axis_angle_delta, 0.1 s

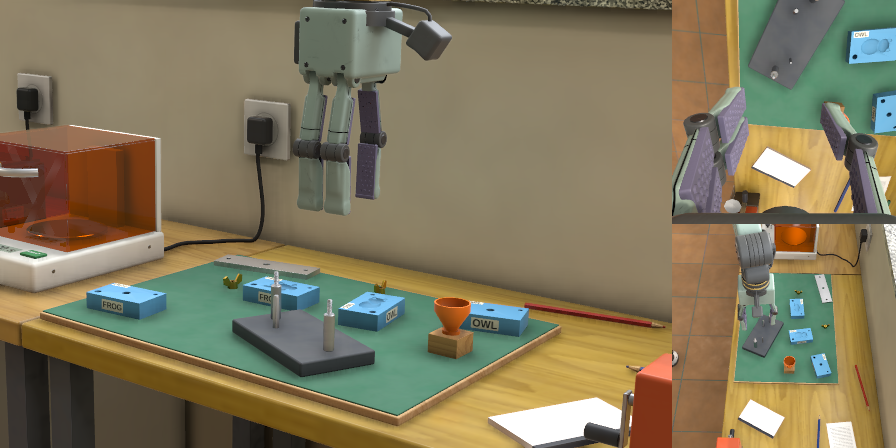R 680 -80 167, 0 0 -100, 95 30 0, 61. Camera 52 -766 346, 65 72 -22, 75 -66 3

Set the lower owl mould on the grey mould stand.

position: 3.0 2.0 -2.1; rotation: 0.00 -0.02 1.00 25.0
